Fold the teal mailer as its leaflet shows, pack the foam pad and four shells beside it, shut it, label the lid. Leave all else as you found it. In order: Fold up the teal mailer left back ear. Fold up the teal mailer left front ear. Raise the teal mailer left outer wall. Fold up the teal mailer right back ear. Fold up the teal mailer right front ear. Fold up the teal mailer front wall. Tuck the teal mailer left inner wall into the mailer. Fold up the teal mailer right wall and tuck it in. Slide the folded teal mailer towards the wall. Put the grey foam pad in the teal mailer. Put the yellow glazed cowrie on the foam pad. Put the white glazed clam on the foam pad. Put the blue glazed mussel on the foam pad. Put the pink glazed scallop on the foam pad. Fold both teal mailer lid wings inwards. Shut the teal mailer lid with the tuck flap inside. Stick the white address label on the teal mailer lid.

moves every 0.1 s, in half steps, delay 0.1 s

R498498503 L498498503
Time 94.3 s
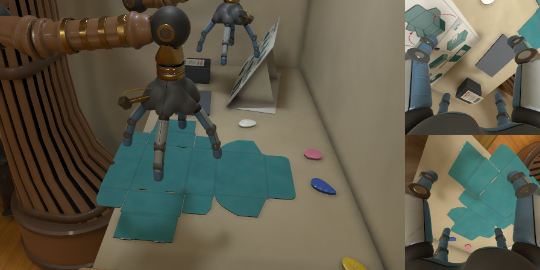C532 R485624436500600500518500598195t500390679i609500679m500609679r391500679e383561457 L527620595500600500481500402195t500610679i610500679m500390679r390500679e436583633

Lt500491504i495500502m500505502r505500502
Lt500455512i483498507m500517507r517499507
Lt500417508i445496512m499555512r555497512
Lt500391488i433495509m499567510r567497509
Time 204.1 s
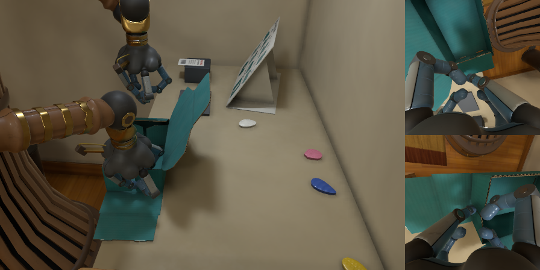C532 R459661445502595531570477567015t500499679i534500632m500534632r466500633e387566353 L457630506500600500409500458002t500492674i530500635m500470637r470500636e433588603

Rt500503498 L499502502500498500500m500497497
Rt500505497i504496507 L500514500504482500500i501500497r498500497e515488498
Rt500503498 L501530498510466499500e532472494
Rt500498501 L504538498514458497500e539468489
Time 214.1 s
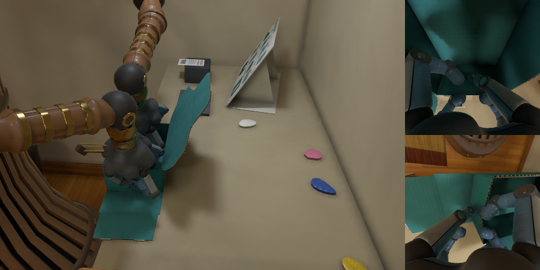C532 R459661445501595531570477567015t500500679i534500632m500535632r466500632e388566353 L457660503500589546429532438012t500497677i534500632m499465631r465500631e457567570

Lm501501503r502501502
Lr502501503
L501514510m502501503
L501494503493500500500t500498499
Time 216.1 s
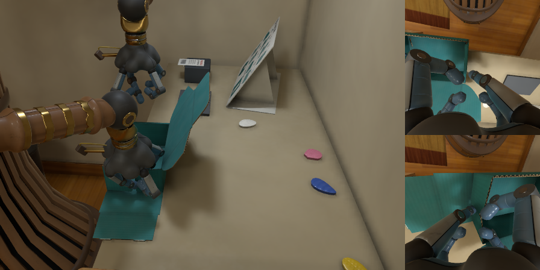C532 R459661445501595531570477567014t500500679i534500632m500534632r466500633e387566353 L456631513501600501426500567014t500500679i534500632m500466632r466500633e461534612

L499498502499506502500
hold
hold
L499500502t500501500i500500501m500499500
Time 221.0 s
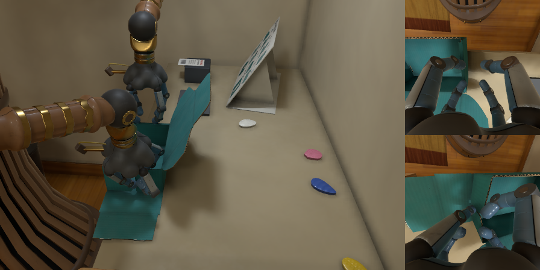C532 R459659445501595530570478567017t500500679i537498636m496536637r466500632e388566353 L460646513500600497431502572056t500539679i537502677m498464677r461500679e458542613

R466458463508490484500i497502496m504498496 Lm506492504
R449476446512484477500t500501500i496502495m505497493 Li504493504
R440490436514480473500m505498494 Li504493504m506491504
R441496432515480472500i498501498m502499496 L499530506i505493504
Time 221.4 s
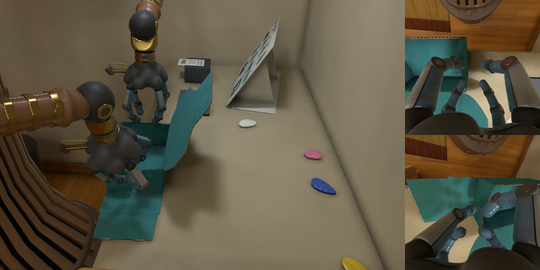C532 R453651438509593535562467571016t500500678i536499634m498536636r466500632e372558346 L460646513500600497431502572056t500539679i538502679m499463678r461500679e458541614

R445500432516480474500 Lm506491504
R446502435516480474500e409426485
R458514423512486479500e457412479 Li506493504m506491504
R476536404507494488500e483438485 Lm507491504
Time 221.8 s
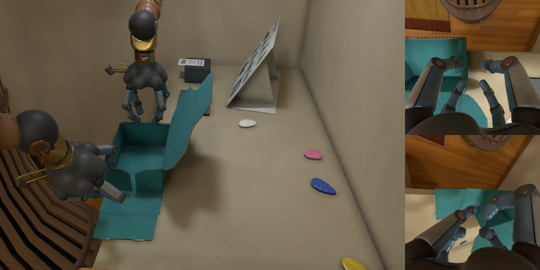C532 R440651423522586547542448575015t500500679i535500632m500535632r466500632e346544342 L460646513500600497431502572057t500539679i538501679m499463679r461500679e458541614

R491556406e491490499 Li506493503m507491504
R496566425500498500500e496524507 Lm507490503
R499574455e507544511
R503580483e512554514
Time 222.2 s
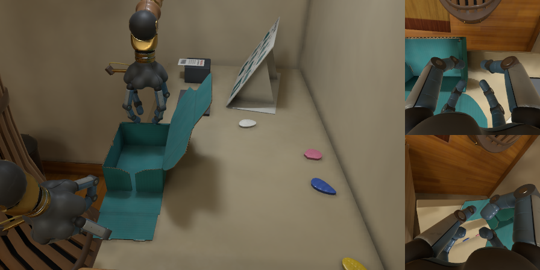C532 R437662404525583551537444574015t500500679i534500632m500535632r466500633e343539341 L460646514500600497431502572057t500539679i539501679m500463679r461500679e458541614

R509560520e527544509
R520522552e540518499 Lm506490504
R522478553e539486489 Li506492504m506489504
R515444533501500503500e526462483
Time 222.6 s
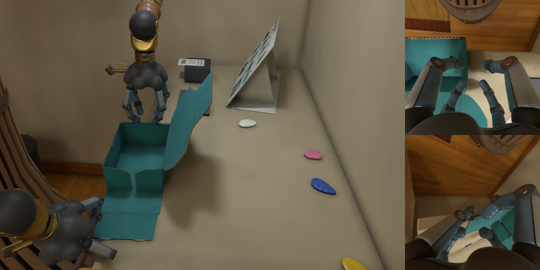C532 R440674407525583551537444574015t500500679i534500632m500535632r466500633e348548343 L460646514499600497431502572058t500539679i539500678m500462678r461500679e458541614

R512428519501500505500
R514428523500498507500
R518430527499498509500
R520434536501498510500 Lm507489505
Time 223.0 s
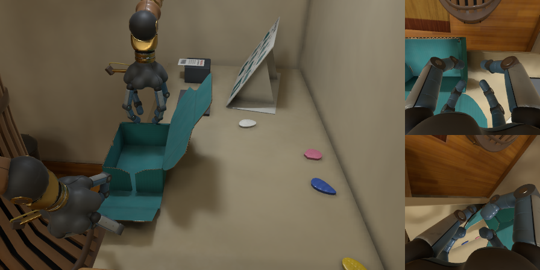C532 R443660413522583551538445574015t500500679i534500632m500535632r466500632e354538339 L460646514499600497431502572058t500539679i539500679m500462678r461500679e458541614

R521438543503500511500t500500499
R518444551502502513500e556468492
R515448556502504515500t500501499e561472495 Lm507488505
R515454560504504516500t500502499e558482497
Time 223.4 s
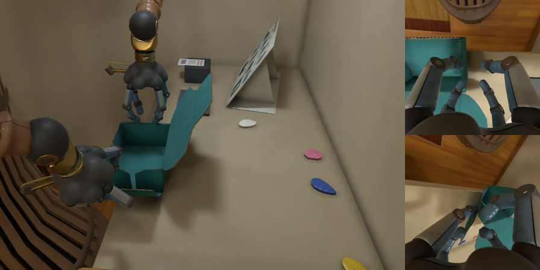C532 R447647421515585551543448574017t500498679i534500632m500535632r466500633e365530337 L460646514500600497431502572058t500539679i539500679m500462679r461500679e458541614

R515464565504506516500e562494502
R513474571503508518500t500503499
R511486574500510519500 Lm506487505
R512492577497512517500t500502499
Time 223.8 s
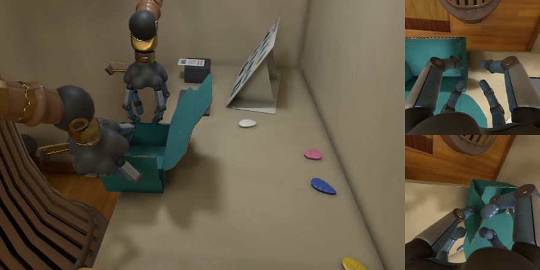C532 R449639435506585552554453570015t500499679i534500632m500535632r466500632e379528337 L460646514500600497431502572058t500539679i539500679m500462679r461500679e458541614

R508496568493512515500
R506500552492512509500
R501498505497504501500e512494503
R496490444506492494500
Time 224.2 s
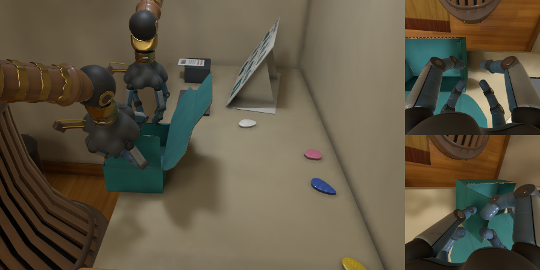C532 R451638449501588548565463567015t500500679i534500632m500535632r466500633e394531341 L460646514500600497431502572058t500539679i539500679m500462679r461500679e458541614

R495486404502496497500 Lm506486505
R498490396489508503500
R503484413474514508500e502430492
R509468435463516508500t500499500
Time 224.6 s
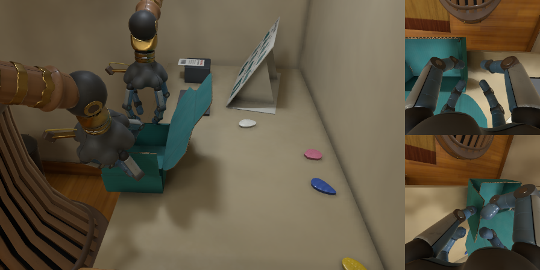C532 R451636432502589546564463567014t500501678i534500632m500535632r466500632e384522337 L460646514500600497431502572058t500539679i539500679m500462679r461500679e458541614

R510456464460512504500t500499501
R507452488465508500500
R503466499476504497500
R502484501489502498500 Lm506485505
